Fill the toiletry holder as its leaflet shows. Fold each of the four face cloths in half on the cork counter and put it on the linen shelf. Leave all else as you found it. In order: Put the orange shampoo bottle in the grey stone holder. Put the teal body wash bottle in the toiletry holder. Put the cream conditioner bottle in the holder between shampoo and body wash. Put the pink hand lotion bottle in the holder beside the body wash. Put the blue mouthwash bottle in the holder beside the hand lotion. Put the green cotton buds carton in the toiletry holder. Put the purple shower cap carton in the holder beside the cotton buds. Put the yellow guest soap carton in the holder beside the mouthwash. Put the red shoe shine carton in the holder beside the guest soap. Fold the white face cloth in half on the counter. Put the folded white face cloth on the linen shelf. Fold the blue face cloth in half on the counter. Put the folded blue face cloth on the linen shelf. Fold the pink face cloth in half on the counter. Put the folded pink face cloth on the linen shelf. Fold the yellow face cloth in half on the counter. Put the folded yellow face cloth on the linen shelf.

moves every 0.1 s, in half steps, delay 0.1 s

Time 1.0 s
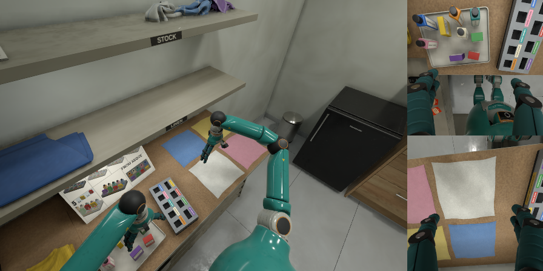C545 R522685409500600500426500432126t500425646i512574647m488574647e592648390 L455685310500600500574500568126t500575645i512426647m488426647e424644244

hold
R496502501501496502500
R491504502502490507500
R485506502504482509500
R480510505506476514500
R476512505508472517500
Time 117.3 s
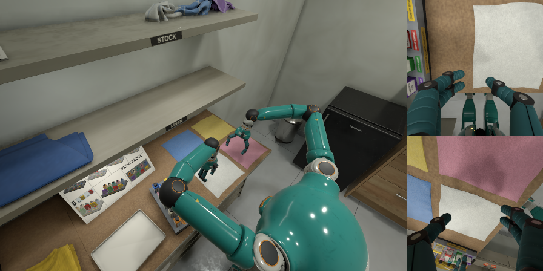C545 R559706437475595483592517464087t500448646i512552647m488552647e647639442 L517707387500600499575501566038t500528646i512473647m488473647e483633322

R508512471509466496500t500503500i500495500m500495500 L515510490
R508512471510466495500t500506499i500495500m500495500 L517510490
R506512471510466495500i500495500m500495500 L517512492502498501500
R506512471512466495500t500506500i500495500m500495500 L517512492
R506510471511466497500i500495500m500495500 L515512490
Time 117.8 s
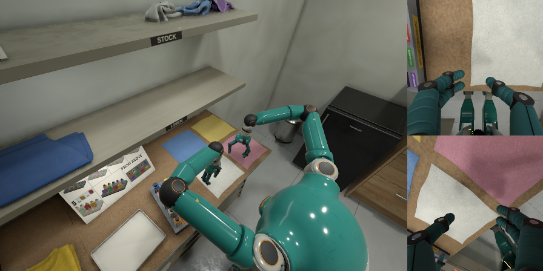C545 R561710429485598486599515497073t500455645i512545647m488545647e644639442 L521710384499600500574500568038t500528646i512473647m488473647e483634322

R506510471509466496500t500506500i500495500m500495500e484492499 L517512490501498498500e503496503
R508512471510466495500t500504500i500495500m500495500 L515512492
R508512471510466495500t500504500i500495500m500495500 L515512492
R508514473510466495500t500505500i500495500m500495500 L515514492
R506514473510466495500t500505500i500495500m500495500 L514512494500498500500
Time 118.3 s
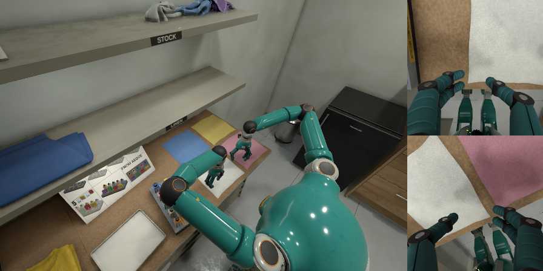C545 R563713421493599492595509530059t500462646i512538647m488538647e639638443 L526713382500600500573500568038t500528646i512473647m488473647e483634323

R506516473509466496500t500505500i500495500m500495500 L515514492
R507524469509466496500t500505500i500495500m500495500 L519524491500498500500
R508532467507466496500t500505500i500495500m500495500 L524532490
R508538465506466495500t500505500i500495500m500495500 L524540490500498500500
R508540467503468497500t500505500i500495500m500495500e469508499 L521544492
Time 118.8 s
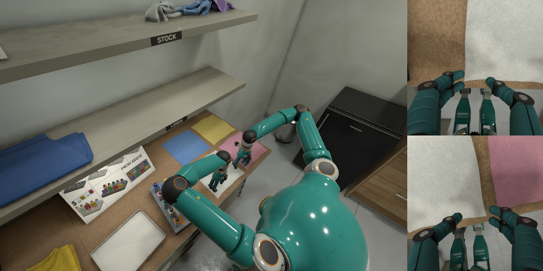C545 R565721413498600498581502559045t500469646i512531647m488531647e632640443 L531721379500600500572500570038t500528646i512473647m488473647e484637326

R506536473502474499500t500502500i500498500m500498500e477510502 L519538493500498500500
R503526482502480499500t500509498i500493499m500493499e483510501 L514526496
R503512490t500501500i500497500m500497500 L508512500
Rt500506499i500495499m500495499
Rt500497500i500501500m500501500
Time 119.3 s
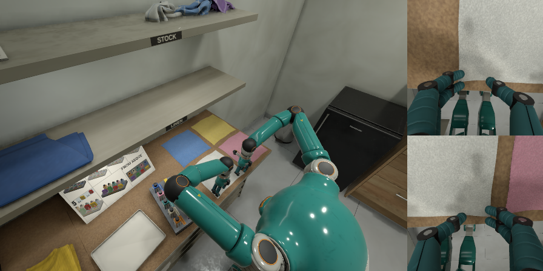C545 R566726409500600500571500570033t500475645i512525646m488525646e628642443 L534727379500600500571500570038t500528646i512473647m488473647e485640329

R500500500500500500500t500497500
hold
R498504501 L500504500
R498506501501500498500 L500506500499500502500
R498510499503500497500 L500510500497500503500
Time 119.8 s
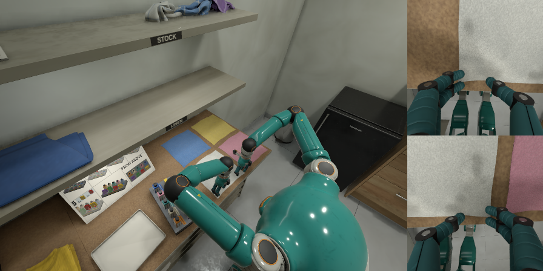C545 R566727409500600500571500570036t500473645i512526646m488526646e627642443 L534728378500600500571500570038t500528646i512473647m488473647e485641330

R498512499 L498510501
R498512501502500499500 L499510502
R498510501 L500510500
R500508500 L500508500499500502500
R500508500 L500506500
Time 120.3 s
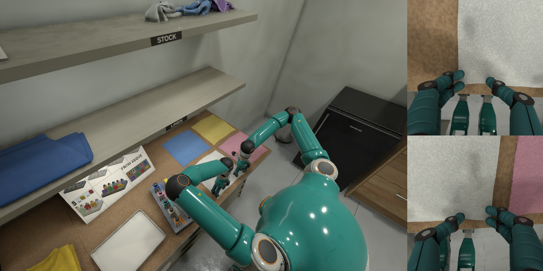C545 R566730409502600502571497570037t500473645i512526646m488526646e625644443 L534730379498600499571502570038t500528646i512473647m488473647e486642331

L502504501500500500500
R500504500 L500504500
Rt500501500i500499500m500499500
Rt500505499i500496499m500496499
Rt500508499i500494499m500494499
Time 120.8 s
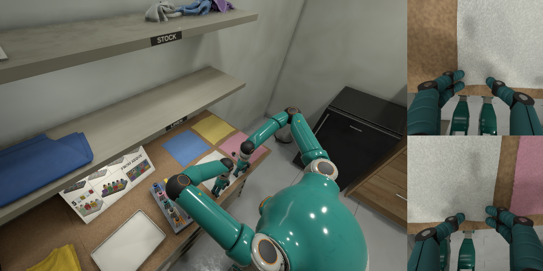C545 R566731409501600502571498570035t500474645i512526646m488525646e625644443 L534731379498600499571502570038t500528646i512473647m488473647e486642331

Lt500499499i500500499
Rt500504499
Rt500502500i500498500
hold
Rt500499501i500500501m500500501
Ri500501501 L500502500
L502502501
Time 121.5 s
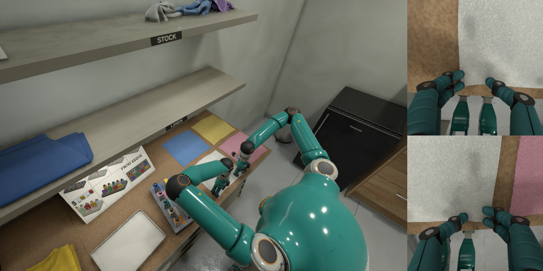C545 R566731409502600502571498570025t500479645i512521646m488521646e625644443 L534731379498600499571502570037t500527645i512473646m488473647e486643331

L502502501e503496503
L501502502t500501501e503496503
L501504502e501500502
Le501502502
hold
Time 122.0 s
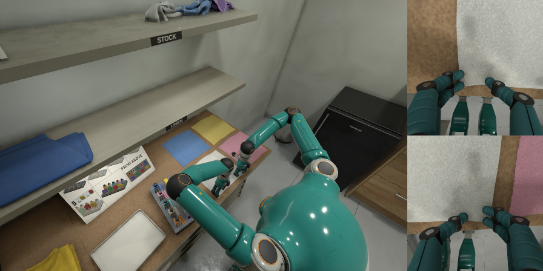C545 R566731409502600502571498570025t500479645i512521646m488521646e625644443 L534731379498600499571502570036t500526645i512473646m488473647e486642332

Lt500502501m500501500
Lt500503501
hold
Lt500500501i500502500m500503499
Rt500498500m500501500 L502504501t500496499i500503500m500504499
R499502498 Lt500489497i500508498m500509498
Rt500498501 L503504503t500481493i500514496m500514496
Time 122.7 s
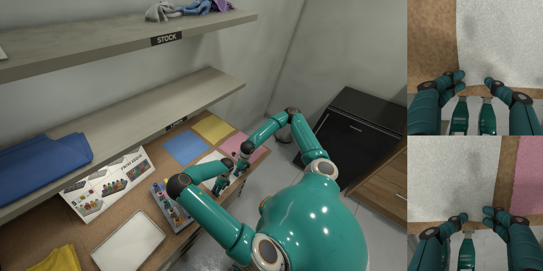C545 R566731409502600502571498570026t500478644i512521646m488521646e624644443 L535731379498600499571502570029t500523645i512476646m488477646e486642332

R497500497t500500501i500499500m500499500 Lt500476490i500518494m500518494
R497502497t500503499i500496499m500496499 L503502503t500481492i500516495m500515495
R497502497t500511496i500490497m500490497 L503500503t500491497i500509498m500509498
R497502497t500519493i500484495m500484495 L503500503t500516508i500491505m500490505
Rt500522490i500482493m500483493 L503500503t500516509i500491506m500491506
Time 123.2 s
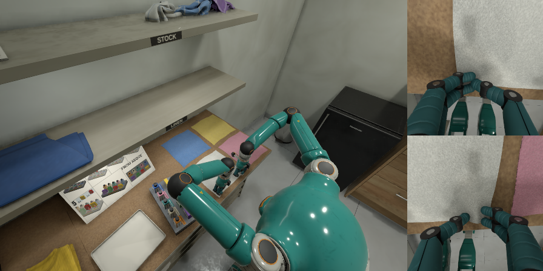C545 R565731408502600502571497570007t500488641i512513644m488513644e623644443 L535732380498600498571502570000t500504639i512491642m488492642e487643333

R497500497t500516493i500486495m500486495 L503500503m500492504
R497500497t500509497i500490498m500491498 L501500502t500503503i500498502m500498502
R496500499t500508497i500491498 L501502502t500497500i500502500m500502500
R496500499t500510496i500490497m500491497 L503502503t500490496i500508497m500508497
R497500497t500511495i500489496m500490496 L503504503t500483491i500515494m500515494
